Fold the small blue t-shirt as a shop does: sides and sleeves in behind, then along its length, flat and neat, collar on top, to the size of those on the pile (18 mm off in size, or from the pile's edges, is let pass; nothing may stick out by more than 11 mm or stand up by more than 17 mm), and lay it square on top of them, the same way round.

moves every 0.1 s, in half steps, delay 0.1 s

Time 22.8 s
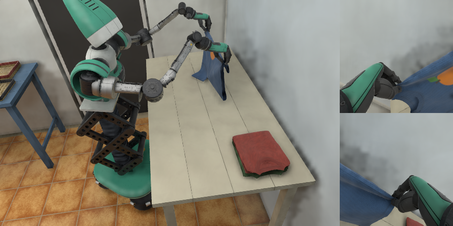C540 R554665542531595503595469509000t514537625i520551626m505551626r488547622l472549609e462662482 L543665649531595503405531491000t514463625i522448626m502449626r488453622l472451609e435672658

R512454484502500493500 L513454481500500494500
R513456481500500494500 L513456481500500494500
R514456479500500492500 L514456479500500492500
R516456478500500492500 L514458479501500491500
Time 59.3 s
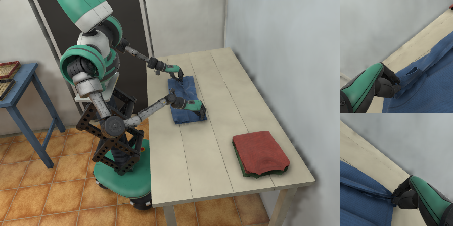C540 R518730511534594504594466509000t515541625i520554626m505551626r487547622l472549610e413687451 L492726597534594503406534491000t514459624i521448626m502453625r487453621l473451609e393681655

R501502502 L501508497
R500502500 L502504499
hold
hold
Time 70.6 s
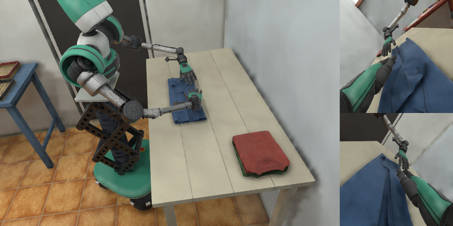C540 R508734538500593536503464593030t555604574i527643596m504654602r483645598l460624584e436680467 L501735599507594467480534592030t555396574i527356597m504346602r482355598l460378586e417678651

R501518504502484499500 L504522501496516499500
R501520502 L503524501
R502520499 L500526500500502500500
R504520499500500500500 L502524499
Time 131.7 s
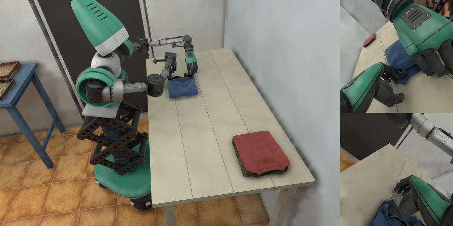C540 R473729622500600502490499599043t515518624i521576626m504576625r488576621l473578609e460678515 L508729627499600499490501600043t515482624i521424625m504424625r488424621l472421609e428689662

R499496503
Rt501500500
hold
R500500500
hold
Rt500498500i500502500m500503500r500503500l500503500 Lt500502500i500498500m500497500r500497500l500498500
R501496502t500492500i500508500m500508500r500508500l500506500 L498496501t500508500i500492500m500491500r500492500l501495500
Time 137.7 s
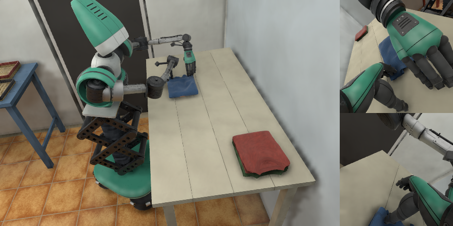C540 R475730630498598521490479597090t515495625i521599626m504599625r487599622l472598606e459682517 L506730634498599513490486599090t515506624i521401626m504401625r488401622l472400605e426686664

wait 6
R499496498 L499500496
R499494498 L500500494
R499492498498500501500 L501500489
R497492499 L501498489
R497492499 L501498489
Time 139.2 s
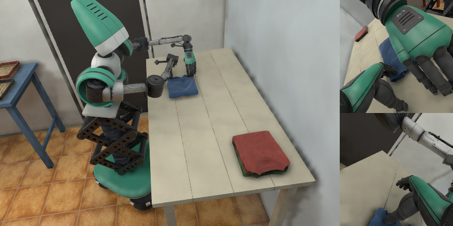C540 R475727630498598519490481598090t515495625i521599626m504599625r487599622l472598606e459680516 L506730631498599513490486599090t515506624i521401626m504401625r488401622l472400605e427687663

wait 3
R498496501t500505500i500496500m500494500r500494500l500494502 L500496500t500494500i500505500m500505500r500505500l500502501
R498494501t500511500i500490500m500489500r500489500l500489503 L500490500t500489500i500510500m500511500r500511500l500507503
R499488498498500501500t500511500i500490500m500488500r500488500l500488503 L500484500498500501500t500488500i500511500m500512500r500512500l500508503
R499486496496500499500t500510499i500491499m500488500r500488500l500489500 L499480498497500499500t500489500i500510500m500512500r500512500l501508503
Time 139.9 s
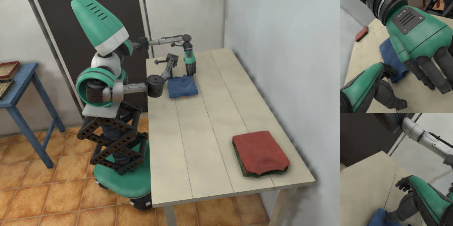C540 R475727630498598519490481598074t515502625i521592626m504591625r487591622l473587610e459680517 L506729631498599513490487599074t515497625i521409626m504409625r488408622l472405607e427687663

R498484494494500500500t500510500i500491500m500488500r500488500 L499478498497500499500t500489500i500510500m500512500r500512500l501509502e499488504
R497486490494500500500t500511500i500490500m500488500r500488500 L499480498496500499500t500489500i500510500m500512500r500512500l500513501
R498490488494500500500t500510500i500489500m500495500r500495500 L500486494494500500500t500491500i500510500m500505500r500505500l500512500
R499498484494500500500t500503500i500495500m500496500r500496500l499498500 L501492489494500500500t500498500i500505500m500504500r500504500l500503500
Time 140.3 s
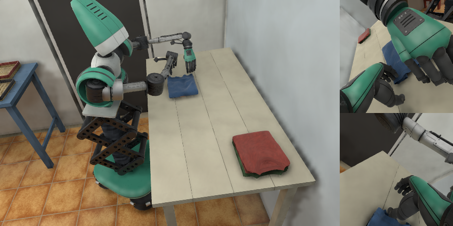C540 R475724628498599515490485598048t515515625i521580626m504576625r487576622l473578609e460678516 L506725631499599510490489599047t515484625i521421626m504424625r488423622l473419610e427685664

R499500477494500500500t500503500i500496500 L502496480494500500500t500498500i500504500l500503500
R497500471494500500500i500497500l500498500 L502498474494500500500t500498499i500503499l500502500
R498500465493500498500t500510498i500493499m500497499 L503498468493500498500t501490498i500506498m500503499
R497500463493500498500t500502500i500498500m500499500 L504498465491500499500t500499500i500501500m500501500
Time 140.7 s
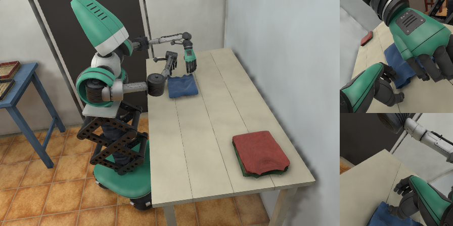C540 R474724622499600510490490599037t515521624i521572625m504574625r488574622l472576609e462676512 L507724625499600505490495599036t515479624i521428625m504427625r488426622l473424609e428686663

R496500468494500500500t500499500i500501500 L504498467492500500500i500498501
R498502473494500500500m500501500 L504500472492500500500m500499500
R499504477494500500500i500502500 L502502479m500499500
R499506484 L501506483496500499500
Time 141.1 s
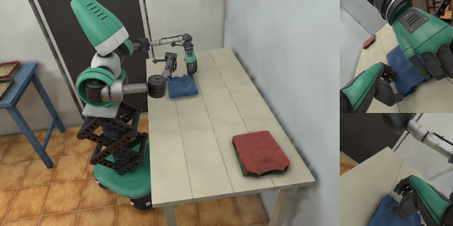C540 R474724617500600506490494599038t515520624i521573626m504573625r488574622l472576609e463675508 L507724620499600500490500600038t515480624i521427626m504427625r488426622l473424609e429688662

R500508487496500501500 L500508487496500499500
R501510489 L501510489
R502508493497500499500e501494497 L500508494497500499500
hold
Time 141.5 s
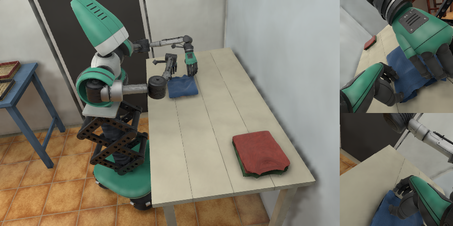C540 R474726614499600504491496599039t515520624i521574626m504574625r488574622l472576609e464675506 L508726617499600498490502600039t515480624i521427626m504426625r488426622l473424609e429689661

R500500500 L499500498
hold
L500500500
hold
L500500500
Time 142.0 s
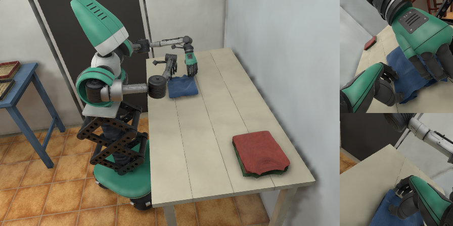C540 R474726614500600503490497599039t515520624i521574626m504574625r488574622l472576609e464675506 L508726617500600497490503599039t515480624i521427626m504426625r488426622l473424609e429690661

R498504501 L500504500
R499508498 L499508498
R499512498 L499512498
R501514497 L499514498
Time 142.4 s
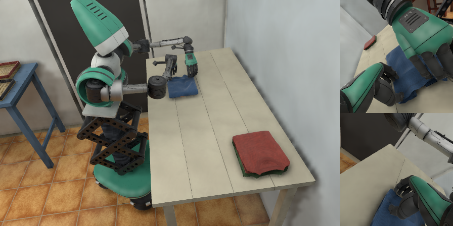C540 R474728614500600503490497599039t515520624i521574626m504574625r488574622l472576609e464675506 L508728616500600497490503599039t515480624i521427626m504426625r488426622l473424609e429690661

R502516499 L500516500
R502518499 L499516498
R500518500 L499516498
R499516498 L499516498
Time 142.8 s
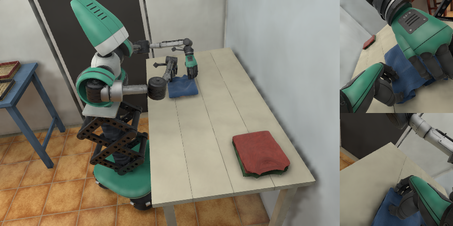C540 R475731613500600503490497599039t515520624i521574626m504574625r488574622l472576609e463677506 L508731616500600497490503599039t515480624i521427626m504426625r488426622l473424609e429691660

R499512498 L499514498
R501510497 L499512498
R502508499
hold
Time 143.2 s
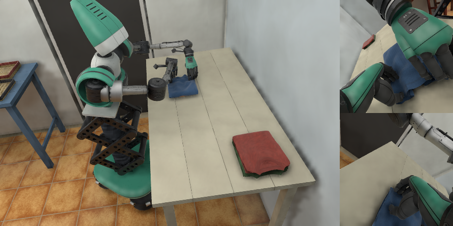C540 R475733613500600503490497599038t515521624i521574626m504574625r488574622l472576609e463678506 L508733616500600497490503599038t515480624i521427626m504427625r488426622l473424609e429692660

Li501498500
hold
Rt500502501i500497500m500498501r500497500l500497500 Lt500497500i500503500m500502501r500503500l500502500
Rt500504501i500494500m500496501r500495500l500495500 Lt500495500i500505500m500504500r500505500l500505500
Rt500504500m500495500r500495500l500495500 Lt500495500m500504500r500505500
Rt500506500i500494500m500494500r500495500l500495500 L499506503t500495500i500505500m500505500r500505500l500505500
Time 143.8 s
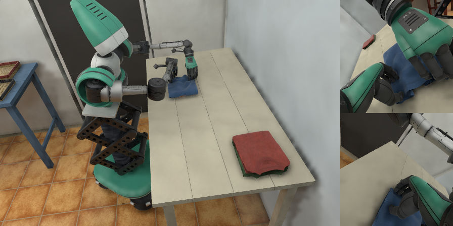C540 R475733613500600503491497600036t515521625i521571626m504572626r488571622l472573609e463678506 L508733616500600497490503599034t515478624i521429625m504429625r488428622l472426609e429692660

Rt500506500i500494500m500494500r500495500l500495500 Lt500496500i500505500r500505500l500505500
Ri500494500m500495500r500495500l500495500 Lt500495500i500505500m500504500r500505500l500505500
Rt500507500i500493500m500494500r500495500l500495500 Lt500495500i500506500m500505500r500505500l500505500
Rt500508499i500493499m500494499r500495500l500495500 Lt500495500i500507500r500505500l500505500
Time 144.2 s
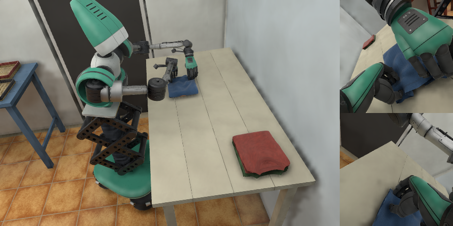C540 R475733613500600503491497600026t515524625i521565626m504565626r488565622l472567609e463678506 L508733616500600497490503599026t515474625i521433626m504433625r488435622l472432609e428692660

Rt500503499i500493499m500494499r500495500l500495500 Lt500495499i500507499m500505500r500505500l500505500
Ri500493500m500494500r500495500l500495500 Lt500494500i500508499m500505500r500505500l500506500
Rm500495500r500495500l500495500 Li500508499m500505500r500505500l500506500
Ri500493500m500495500r500495500l500495500 Lt500495500m500505500r500505500l500506500
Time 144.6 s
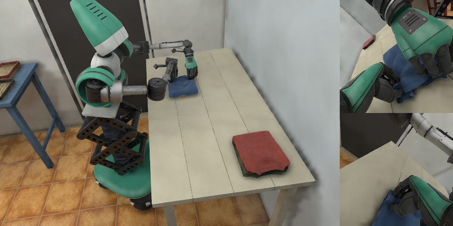C540 R475733613500600503490497600018t515525625i521557626m504558626r488558622l472560609e463678506 L508733616500600497490503599014t515468625i521439626m504438625r488442622l472440609e428692660

Ri500492499m500494500r500495500l500495500 Lt500493500i500507500m500505500r500505500l501506500
Ri500491498m500494500r500494500l501495500 Li500507500m500505500r500505500l501506500
Rm500493499r500494500l501495500 Lt501492499i500504499m500506500r500506500l500506500
Rm500493499r500494500l500495500 Lt500490499i500502498m500506499r500506500
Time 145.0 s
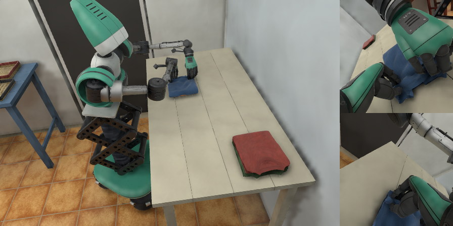C540 R475733613500600503490497599013t515525625i521552626m504553626r487553622l472554609e463678506 L508733616500600497490503599008t515466626i521443627m504442626r488447622l472447610e428692660

Rt501516497i499492497m500496498l500496500 Lt500494498m500507499
Rt502528492i498487494m501494496 Lt501489497i499508498m500503498
Rt504536487i498483492m501492495 Lt502478492i499514496m500506497
Ri499483492 Lt504467485i498520493m501509495
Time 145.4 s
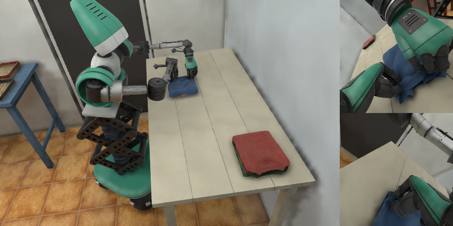C540 R475733613500600503490497599002t515530624i520547625m504548625r487547622l472549609e463678506 L508733616500600497490503599005t515464626i521443626m504445626r488452622l472451610e428692660

Rt504531487m500493496 Lt505465483i498520491m501510495
Rm501492496
R500506500t504532487
Rm501491496
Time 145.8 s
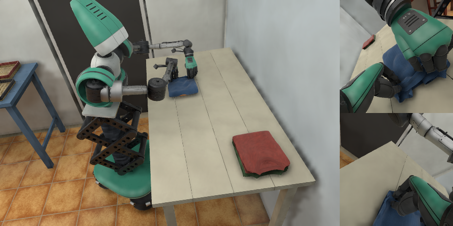C540 R475733613500600503490497599001t515532624i521547625m504548624r487547622l472549609e463678506 L507733616500600497490503599001t514462625i521445626m504445626r488452622l472451609e428692660

L501506502
hold
hold
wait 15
R500500500 L501502502
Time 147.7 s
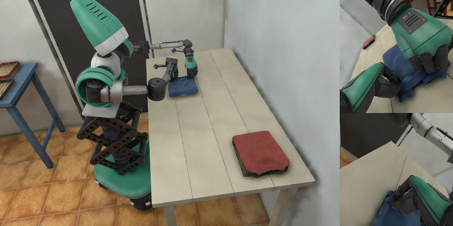C540 R475733613500600503490497599000t515532624i521548625m505547625r487547622l472549609e463678506 L508733616500600497490503599001t515461625i521445626m504445626r488452622l472451609e429692660

R500494500 L501496502
R500486500 L500488500
R499478498498500501500t504532486 L499480498
R499474496 L499474498502500499500
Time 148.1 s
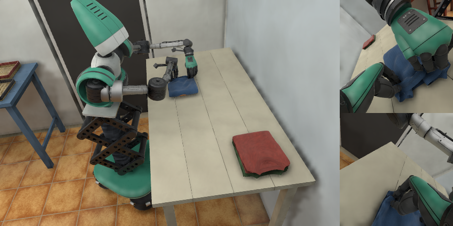C540 R475731613500600503490497599000t515532624i521548625m505547625r487547622l472549609e463678506 L508731616500600497490503599001t515461625i521445626m504445626r488453622l472451609e429692660

R499474496 L501472496
R501474496 L501472496
R500474494e506482492 L500474494503500501500
R500474492503500501500 L500474494
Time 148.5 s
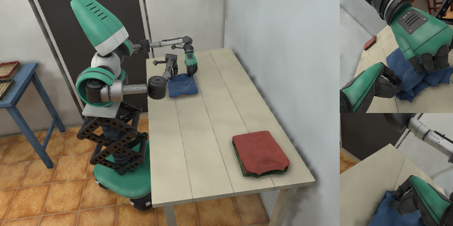C540 R475726612500600502490498600000t515532624i521548625m505547625r487547622l472549609e464675505 L508726615500600498490502600001t515461625i521445626m504445626r488453622l472451609e429690660

R501474491 L501474491
R501474491 L501474489
R501476491 L501476489
R500480492 L501480491
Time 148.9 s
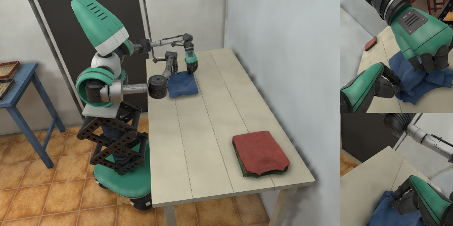C540 R475720610499600503490497599000t515532624i521548625m505547625r487547622l472549609e465672503 L508720613499600499490501600001t515461625i521445626m504445626r488453622l472451609e431689660

R500486494 L500486494502500499500
hold
hold
L500500500
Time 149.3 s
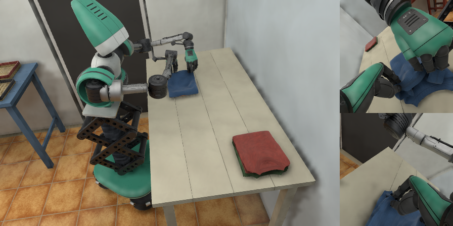C540 R475718609499600503490496599000t515532624i521548625m505547625r487547622l472549609e465671501 L508718612500600500490500600001t515461625i521445626m504445626r488453622l472451609e432689660

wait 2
R499504498 L500504500
R499510498 L499510498
R500518500 L499516498
R500522500 L499522496e498500501
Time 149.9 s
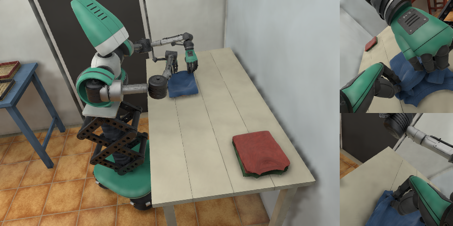C540 R475720609499600503490497599000t515532624i521548625m505547625r487547622l472549609e465672501 L508720612500600500490500600001t515461625i521445626m504445626r488453622l472451609e432689660

R499524498 L499524496
R499522496497500499500 L500524494
R499522496 L500524492
R499522496 L500522492
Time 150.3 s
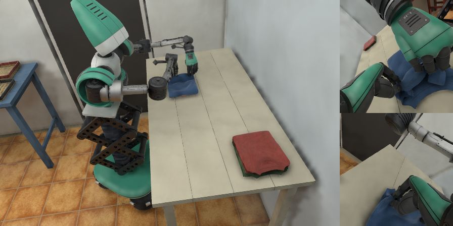C540 R475724609500600502490498600000t515532624i521548625m505547625r487547622l472549609e465674501 L508724611500600500490500600001t515461625i521445626m504445626r488453622l472451609e431690660

R500522494498500501500 L501520491
R501520491 L501520489
R501520489 L500520487
R500518487497500499500e501500491 L500518485
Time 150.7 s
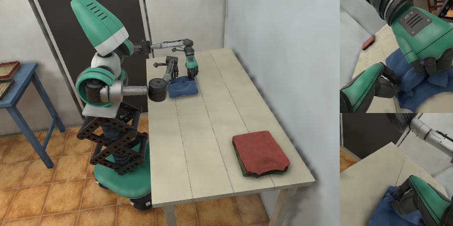C540 R475729607500600501490499600000t515532624i521548625m505547625r487547622l472549609e464676501 L508729609500600500490500600001t515461625i521445626m504445626r488453622l472451609e431692658

R501514489e502498493 L500514487
R501510491e501500496 L501510491
L501506496
hold
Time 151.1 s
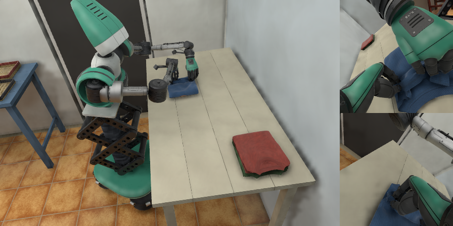C540 R475731606500600501490500600000t515532624i521548625m505547625r487547622l472549609e465676499 L508731607500600500490500600001t515461625i521445626m504445626r488453622l472451609e432693658

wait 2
R500504500t503528489i499487494m499495497r500503500l499503501 Lt504472487i499516493m500507496r499497500l499497500
R501504502t501510497i500506501m498511501r499517502l497514502 L501504502t501494496i500499498m500493499r499486502l497487502
R499502504t500487500i502528502m499529501r499527501l498527502 L500504506t500519500i499476501m500480500r498470501l498473502
R500500506t501477501i503531501m500533501r499535500l500528500 L500502508t500529501i500474500m500476500r499470500l500472500
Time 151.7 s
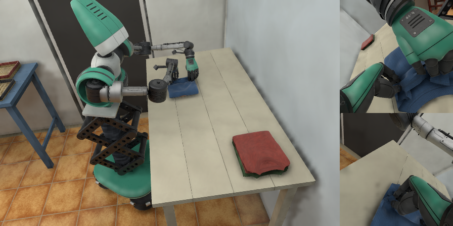C540 R475732606500600500490500600001t514534624i518550625m504550625r487552622l471553610e465676500 L508731607500600500490500600002t515461624i523445626m504443625r487448623l471446610e432693658

R498500507t501471501i502526499m501527499r501521498 L500500508t500532500i498476499m500479500r501479498
R498498507t501478499i501520496m501512499l502508498 L499500509t500517499i498481497m500483499l502491498
R498498507t501486498i500509497l502506498 L499500509t500504499i498486497m500489498r501496499l502494499
R498498507i500501500m500499500 L500498508m500493499l502496499
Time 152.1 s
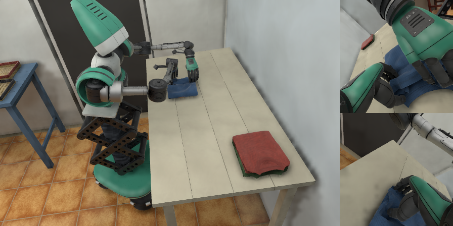C540 R475732607500600500490500600060t515508624i522583625m504584625r487583622l471581610e464676501 L508732609500600500490500600059t515491624i521417625m504417625r487418622l471419610e431693658

R498498507t500499500m499500500r500499500l501502499 L500498508i500496500
R500498506t500517501i499491501m500497500r500496500l500497500 L499498509i500500501m500500501
R500498506t501530498i499486499m500494499 L498498507i500503501m500502501
R500498506t502535495i499484498m500492499r500497500l500497500 L498498507i501505501m500504501
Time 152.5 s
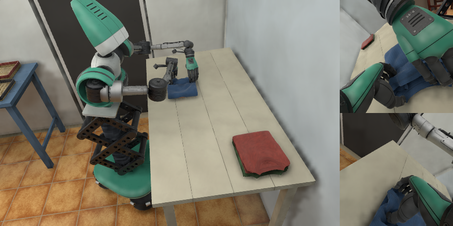C540 R475731609500600500490500600062t515506624i521583625m504583625r487582622l473583609e464676502 L508731611500600500490500600065t515490624i520409624m504410624r487416622l473415609e431692659

R500496506t499494501i500505501m500502501r500503500l500503500 L499498509i501505501m500505501
R500496506m500505501r500504500 L499498509i501505501m500505500
R498496507 L498498507i500505501
R500496506t500492500l500501500 L498496507m500502500
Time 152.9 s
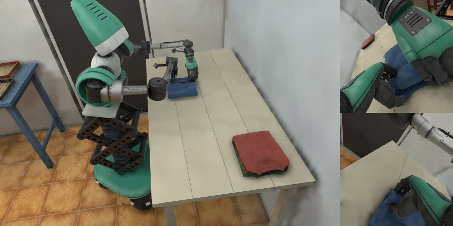C540 R475731610500600500490500600047t515519624i521580626m504581625r487582622l472584609e464676504 L508731612500600500490500600060t515490624i521414625m504415625r487416622l473415609e430692659

R502494506 L496494508i500503500
R502490506 L496490508
R500486506 L496488508
R497484505 L496484508i500499500
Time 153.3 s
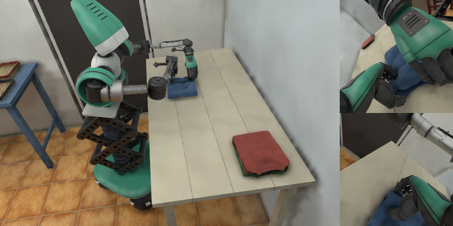C540 R475730611500600500490500600057t515511625i521583626m504583625r487583622l472585609e464676505 L507730614500600500490500600057t515490624i521418625m504417625r487416622l473415609e429691660

R499488504 L495486506
R499490503 L497490503
hold
L498498501
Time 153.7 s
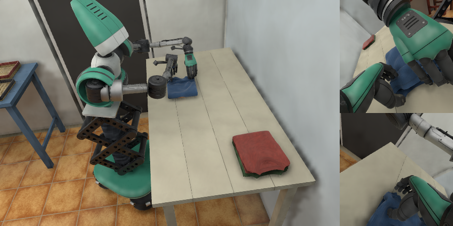C540 R475727612500600500490500600057t515511624i521583626m504583625r487583622l472585609e464675506 L507727615500600500490500600057t515490624i521417625m504417625r487416622l473415609e429690661

R500500500
hold
Rt500503500i500498500m500497500r500497500l500497500 Lt500497500i500503500m500503500r500503500l500503500
R500500500t500505500i500499500m500499500 L501500497498500501500t500495500i500502500m500501500
R502504499t501513499i500495500m500497500 L501502496496500501500t500486499i500507500m500503500
R502506499498500501500t500501500i500499500m500499500 L503506495494500500500t500498500i500502500m500501500r500503500l500502500
